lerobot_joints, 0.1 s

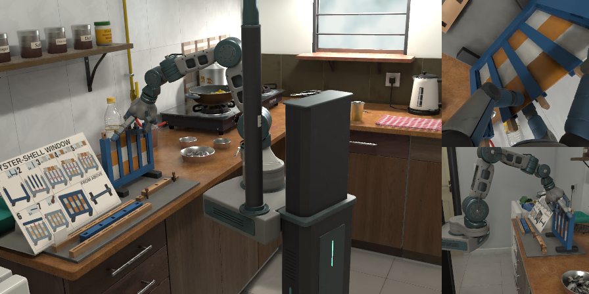R joints 36 -73 10 105 10 36 9, 610 150 1036, 47 17 -87, 81 30 50, 0, tips 0 5 148, 126 0 135, 0 20 158, -127 0 135. Torso joints 586. Base. Camera -1015 1099 1548, 73 -62 -30, -66 -75 -4
{"j1.pos": 35.8, "j2.pos": -72.5, "j3.pos": 10.1, "j4.pos": 104.6, "j5.pos": 10.2, "j6.pos": 35.9, "j7.pos": 8.6, "grip.pos": 0, "thumb_x.pos": 0.0, "thumb_y.pos": 5.1, "thumb_z.pos": 148.5, "index_x.pos": 126.3, "index_y.pos": 0.0, "index_z.pos": 135.5, "middle_x.pos": 0.0, "middle_y.pos": 20.0, "middle_z.pos": 157.7, "ring_x.pos": -126.6, "ring_y.pos": 0.0, "ring_z.pos": 135.3, "t1.pos": 585.7, "forward.pos": 0.0, "left.pos": 0.0, "turn_left.pos": 0.0}

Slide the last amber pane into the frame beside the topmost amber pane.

{"j1.pos": 35.8, "j2.pos": -72.6, "j3.pos": 10.1, "j4.pos": 104.6, "j5.pos": 10.3, "j6.pos": 36.0, "j7.pos": 8.6, "grip.pos": 6, "thumb_x.pos": 0.0, "thumb_y.pos": -4.9, "thumb_z.pos": 154.5, "index_x.pos": 125.7, "index_y.pos": 0.0, "index_z.pos": 136.1, "middle_x.pos": 0.0, "middle_y.pos": 26.0, "middle_z.pos": 156.7, "ring_x.pos": -126.6, "ring_y.pos": 0.0, "ring_z.pos": 135.3, "t1.pos": 585.8, "forward.pos": 0.0, "left.pos": 0.0, "turn_left.pos": 0.0}
